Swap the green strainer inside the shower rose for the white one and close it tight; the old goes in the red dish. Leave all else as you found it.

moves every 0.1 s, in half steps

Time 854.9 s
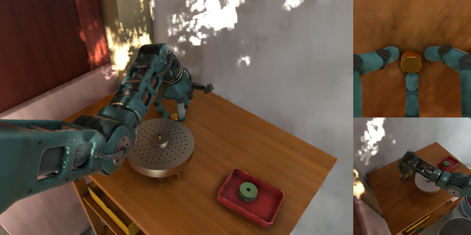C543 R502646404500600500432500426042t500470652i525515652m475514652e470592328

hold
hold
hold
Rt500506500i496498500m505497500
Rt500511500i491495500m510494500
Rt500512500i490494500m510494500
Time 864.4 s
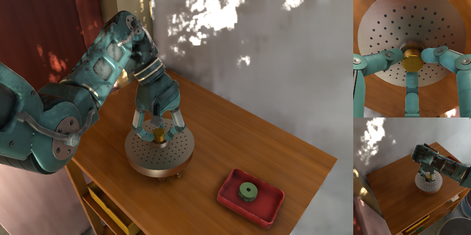C543 R493621364500600500408500539030t500476651i520512651m480512652e460564306

R499500498500412500500
R500500500502412499500t500499501i500500501m499501501
R502500499502412499500t500498501i502501502m498501501
R500500497500412500500
R499500498500412500500i502501501
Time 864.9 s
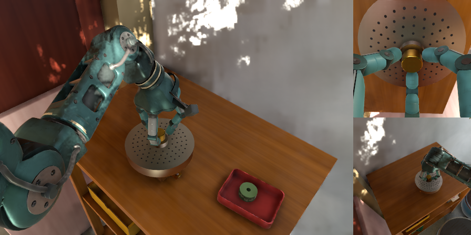C543 R492621363500600500410499457034t500474652i522512652m478513652e458569293

R502500499502412499500t500499500
R502500499502420499500
R503500500502452499500
R500500500500484500500
R500500500
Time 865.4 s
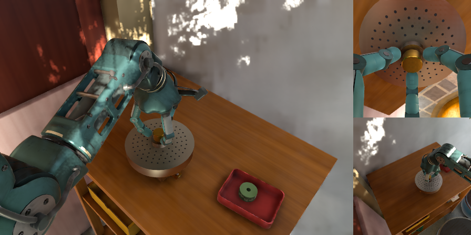C543 R493621363500600501445501416036t500474652i522513652m478513652e458570288

hold
Rt500503500i497499500m503499500
R499500498500504500500t500505500i496498500m504498500
R499502498500508500500
R500502500500512500500t500505500i496498500m504498500
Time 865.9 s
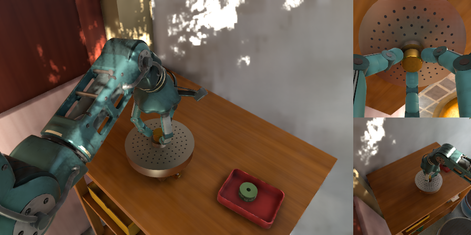C543 R492621363500600500443500418029t500477652i520511652m480511652e458570288

R500500500500522500500t500502499i497498499m503498499
R500502500498550501500t500506497i492495496m509495496
R500502500498576501500t500510495i487493493m513492493
R500500500500588500500
R500500500500590500500t500510496m513492493
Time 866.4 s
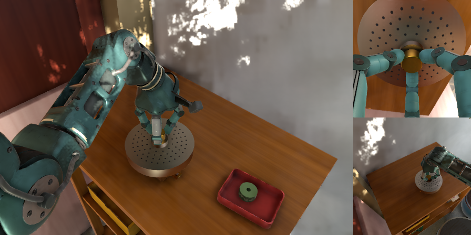C543 R492621363499600500409500458025t500479652i517510651m482510652e458569293

R500500500500588500500t500511495i487492493m515491492
R500500500499588498500t500513494i485491492m517490491
R500500500500588500500i484491491m517490490
R500498500498588501500t500513494
R501498502498590501500
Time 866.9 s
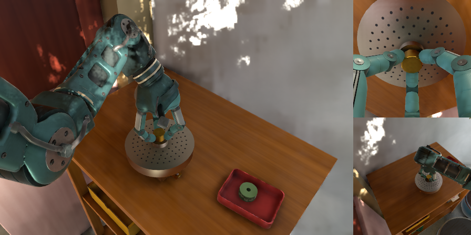C543 R492621363500600500408500540024t500480651i517510651m482510652e460564306

R503498500500580500500
R502498499500546500500
R502498499500516500500
hold
hold
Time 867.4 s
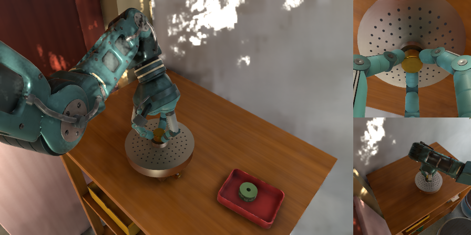C543 R492621363500600500430500571024t500480651i517510651m482510651e462560312

R502498499500496500500t500509496i488493494m512493494
R502498499500492500500t500503499i497498499m504498499
R502498499500486500500t500499500i501500500m499500500
R500500500500478500500t500498500
R500500500501452502500t500498500i501501500m499501500
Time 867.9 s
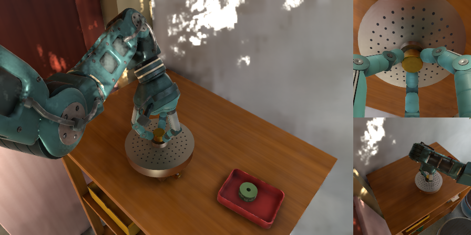C543 R492621363500600500425500566027t500478652i519511652m481511652e462561311

R500500500501424502500t500498500i502501500m498501500
R500500500500412500500
R500500500502412499500
R499500498502412499500t500499500i502501500m499501500
R500500497500412500500t500498500m498501500
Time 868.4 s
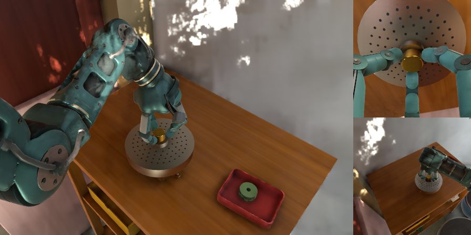C543 R492621363500600500400500491032t500476652i521512652m479512652e458567298

R502500499500412500500
R502500499502412499500
R500500500502412499500i501501500
R500500500500418500500
R502500499500450500500
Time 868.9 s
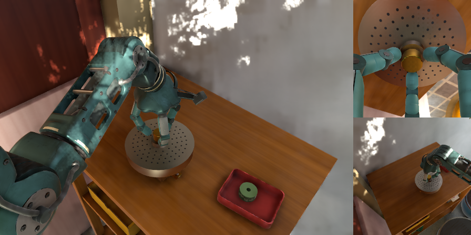C543 R492621364500600500439500421036t500474652i523513652m477513652e458570289

R502500499502482499500
hold
hold
hold
hold
R499500498498500501500
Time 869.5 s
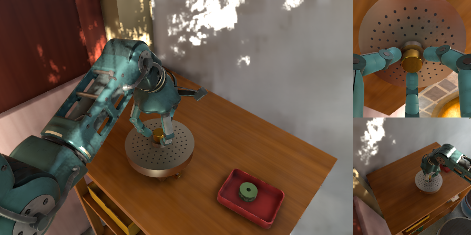C543 R492621363500600500445501416036t500474652i523513652m477513652e458570288

R499502498
hold
hold
hold
R500500500500502500500t500503500i497498500m504498500
R500500500500506500500
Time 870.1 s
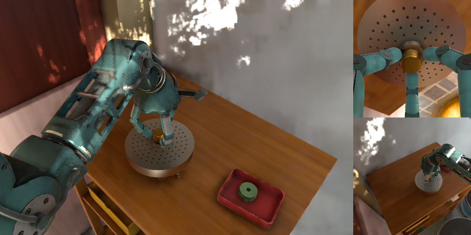C543 R492621363500600500444500417033t500476652i522513652m479512652e458570288

R500500500500512500500t500503500i497498500
R500500500500522500500t500503500i497498500m504498500
R500500500500548500500t500499500i497498500m504498500
R500500500500574500500i497498500m499500500
R500500500500586500500t500503499i497498499m504498498
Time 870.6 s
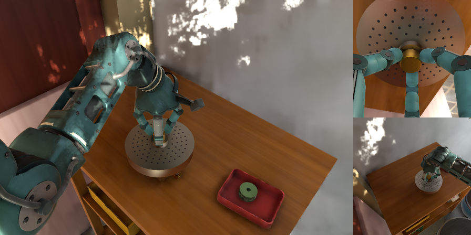C543 R492621363500600500414500449028t500476652i518510652m481511653e457570290

R501500502500588500500t500510497i491495495m511494494
R501500502500588500500t500515494i485491491m518489490
R501500502500590500500t500515494i484491491m519489490
R501498502500588500500m519489490
R503498500500588500500
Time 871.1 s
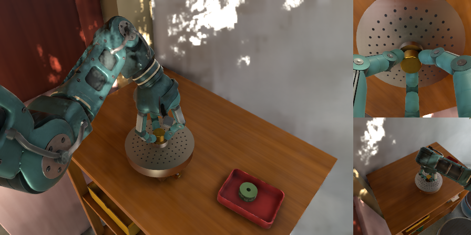C543 R492621363500600501405500530024t500479652i516509651m482510652e459566303

R503498500498588501500t500513494
R503498500498582501500
R504498499498552501500
R503498498
hold
